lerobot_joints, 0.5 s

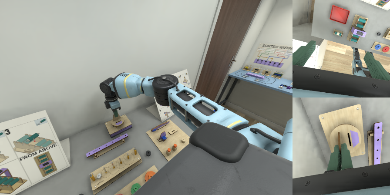R joints 103 17 -104 51 98 -79 -55, 622 -187 107, 0 0 -100, -100 5 0, 4. L joints 5 128 25 102 130 -93 24, 373 400 418, 0 0 -100, 0 -100 0, 110. Torso joints 493. Base. Head -37 35. Camera 116 -53 579, 66 -49 -57, -60 -80 0
{"right_j1.pos": 103.0, "right_j2.pos": 17.4, "right_j3.pos": -103.9, "right_j4.pos": 50.6, "right_j5.pos": 98.5, "right_j6.pos": -79.1, "right_j7.pos": -54.7, "right_grip.pos": 3, "left_j1.pos": 4.8, "left_j2.pos": 128.4, "left_j3.pos": 24.5, "left_j4.pos": 101.6, "left_j5.pos": 129.7, "left_j6.pos": -93.1, "left_j7.pos": 24.2, "left_grip.pos": 100, "t1.pos": 493.2, "forward.pos": 0.0, "left.pos": 0.0, "turn_left.pos": 0.0, "pan.pos": -36.7, "tilt.pos": 34.9}

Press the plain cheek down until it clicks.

{"right_j1.pos": 103.1, "right_j2.pos": 17.4, "right_j3.pos": -103.8, "right_j4.pos": 50.8, "right_j5.pos": 98.4, "right_j6.pos": -79.2, "right_j7.pos": -54.6, "right_grip.pos": 14, "left_j1.pos": 4.8, "left_j2.pos": 128.4, "left_j3.pos": 24.5, "left_j4.pos": 101.6, "left_j5.pos": 129.7, "left_j6.pos": -93.1, "left_j7.pos": 24.2, "left_grip.pos": 100, "t1.pos": 493.0, "forward.pos": 0.0, "left.pos": -0.1, "turn_left.pos": 0.0, "pan.pos": -36.7, "tilt.pos": 34.9}
